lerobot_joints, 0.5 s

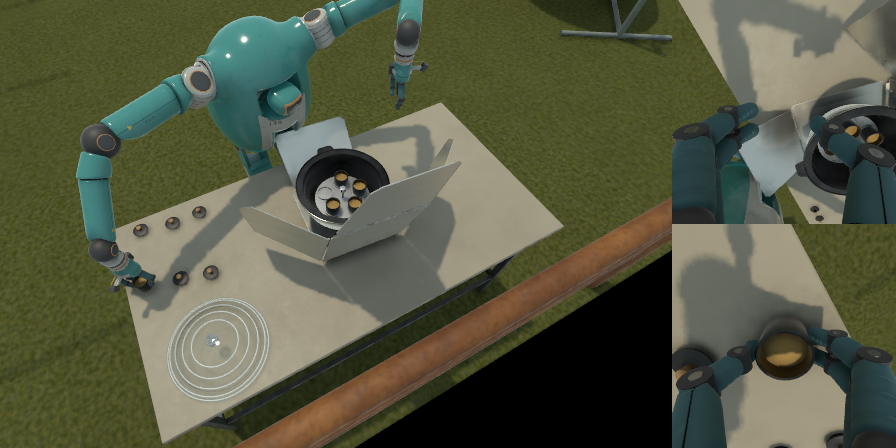R joints 63 96 -109 64 -42 45 -88, 286 -711 30, 1 0 -100, -67 -74 -1, 43, tips 0 -30 145, 12 30 146, -12 30 146. L joints 113 93 -86 117 -69 90 12, 386 312 333, 0 0 -100, 82 -58 -1, 51, tips 0 35 146, 12 -33 147, -12 -34 147. Torso joints 468. Base. Camera 1067 -485 1185, -41 32 -85, 62 79 0
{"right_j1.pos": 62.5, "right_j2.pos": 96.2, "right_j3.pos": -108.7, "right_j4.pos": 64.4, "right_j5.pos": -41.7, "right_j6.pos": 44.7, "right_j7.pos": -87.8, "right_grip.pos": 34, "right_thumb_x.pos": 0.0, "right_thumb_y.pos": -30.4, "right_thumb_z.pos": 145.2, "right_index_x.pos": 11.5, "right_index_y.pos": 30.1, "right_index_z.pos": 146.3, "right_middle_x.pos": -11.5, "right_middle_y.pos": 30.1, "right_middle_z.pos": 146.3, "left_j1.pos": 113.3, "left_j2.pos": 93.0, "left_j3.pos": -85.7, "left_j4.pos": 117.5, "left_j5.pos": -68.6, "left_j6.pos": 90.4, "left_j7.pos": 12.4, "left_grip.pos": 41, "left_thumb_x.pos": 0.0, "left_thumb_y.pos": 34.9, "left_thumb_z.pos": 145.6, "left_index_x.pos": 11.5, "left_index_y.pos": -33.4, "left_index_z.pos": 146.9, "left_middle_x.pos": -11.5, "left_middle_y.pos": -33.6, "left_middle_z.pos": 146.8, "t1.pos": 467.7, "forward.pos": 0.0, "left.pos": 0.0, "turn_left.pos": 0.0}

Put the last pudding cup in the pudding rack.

{"right_j1.pos": 73.0, "right_j2.pos": 109.0, "right_j3.pos": -106.1, "right_j4.pos": 86.8, "right_j5.pos": -62.4, "right_j6.pos": 48.1, "right_j7.pos": -72.9, "right_grip.pos": 23, "right_thumb_x.pos": 0.0, "right_thumb_y.pos": -16.6, "right_thumb_z.pos": 142.3, "right_index_x.pos": 11.5, "right_index_y.pos": 19.2, "right_index_z.pos": 144.4, "right_middle_x.pos": -11.5, "right_middle_y.pos": 19.2, "right_middle_z.pos": 144.4, "left_j1.pos": 113.3, "left_j2.pos": 93.0, "left_j3.pos": -85.8, "left_j4.pos": 117.5, "left_j5.pos": -68.6, "left_j6.pos": 90.4, "left_j7.pos": 12.4, "left_grip.pos": 41, "left_thumb_x.pos": 0.0, "left_thumb_y.pos": 34.6, "left_thumb_z.pos": 145.8, "left_index_x.pos": 11.5, "left_index_y.pos": -33.7, "left_index_z.pos": 146.9, "left_middle_x.pos": -11.5, "left_middle_y.pos": -33.9, "left_middle_z.pos": 146.9, "t1.pos": 467.8, "forward.pos": 0.0, "left.pos": 0.1, "turn_left.pos": 0.0}
